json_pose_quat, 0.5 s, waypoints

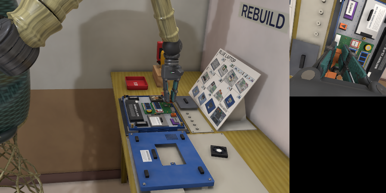R 724 -290 73, -11 -15 -98, -82 58 0, 16. Camera -239 -1053 607, 66 63 -40, 71 -71 5
{"arm": {"position": [0.724, -0.290, 0.073], "rotation": [0.081, 0.457, -0.885, 0.040], "gripper": 0.016}}

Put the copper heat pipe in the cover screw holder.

{"arm": {"position": [0.739, -0.396, 0.079], "rotation": [0.077, 0.457, -0.885, 0.037], "gripper": 0.000}}
